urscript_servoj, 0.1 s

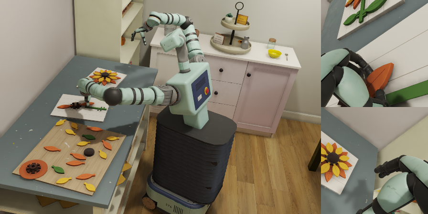R joints 146 68 -82 107 -118 108 -144, 516 -111 299, 0 0 -100, 100 0 0, 81, tips 13 -10 103, 18 89 104, 3 90 105. L joints 106 91 -97 99 -80 53 143, 576 332 12, -10 9 -99, -71 69 13, 17, tips 13 -19 90, 14 -59 91, 5 -38 54. Torso joints 102. Base. Camera -541 1630 1173, 36 -75 -56, -86 -49 10
servoj([2.5542, 1.1931, -1.4398, 1.8615, -2.0557, 1.8791, -2.5162]) # right
rq_move(0) # right
set_thumb([0.013, -0.010, 0.103]) # right
set_index([0.018, 0.089, 0.104]) # right
set_middle([0.003, 0.090, 0.105]) # right
servoj([1.8544, 1.5879, -1.6876, 1.7244, -1.3998, 0.9270, 2.4994]) # left
rq_move(201) # left
set_thumb([0.013, -0.019, 0.090]) # left
set_index([0.014, -0.059, 0.091]) # left
set_middle([0.005, -0.038, 0.054]) # left
set_torso([0.102])
set_base([0.000, 0.000, 0.0000])

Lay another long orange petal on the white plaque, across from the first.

servoj([1.8535, 1.5894, -1.6869, 1.7236, -1.3977, 0.9265, 2.4968]) # left
rq_move(199) # left
set_thumb([0.013, -0.018, 0.090]) # left
set_base([0.000, 0.000, -0.0001])
